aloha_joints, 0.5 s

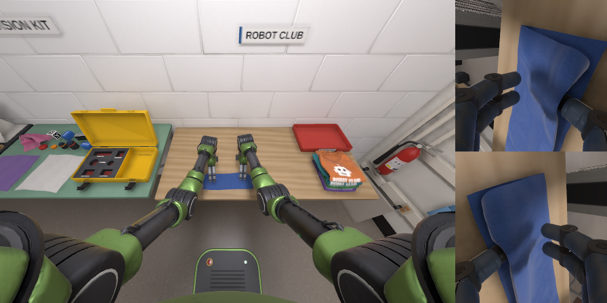R joints -13 33 55 -1 -89 -163, 554 -89 39, -65 3 -76, -75 7 65, 23, tips 0 -20 145, 12 19 146, -12 19 147. L joints -13 31 59 -1 -91 -160, 541 91 37, -66 -6 -75, 75 11 -66, 22, tips 0 20 145, 12 -19 146, -12 -19 146. Torso joints 657. Base. Head 0 52. Camera 110 0 855, 61 0 -79, 0 -100 0
[-0.220, 0.535, 1.025, -0.015, -1.582, -2.800, 0.18, 0.000, 0.020, 0.145, 0.012, -0.019, 0.146, -0.012, -0.019, 0.146, -0.226, 0.579, 0.955, -0.013, -1.551, -2.844, 0.18, 0.000, -0.020, 0.145, 0.012, 0.019, 0.146, -0.012, 0.019, 0.147, 0.657, 0.000, 0.000, 0.000, 0.001, 0.908]

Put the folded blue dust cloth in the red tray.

[-0.212, 0.604, 0.932, -0.027, -1.503, -2.807, 0.18, 0.000, 0.020, 0.145, 0.012, -0.019, 0.146, -0.012, -0.019, 0.146, -0.220, 0.667, 0.820, -0.024, -1.459, -2.840, 0.18, 0.000, -0.020, 0.145, 0.012, 0.019, 0.146, -0.012, 0.020, 0.146, 0.657, 0.000, 0.000, 0.000, 0.001, 0.909]
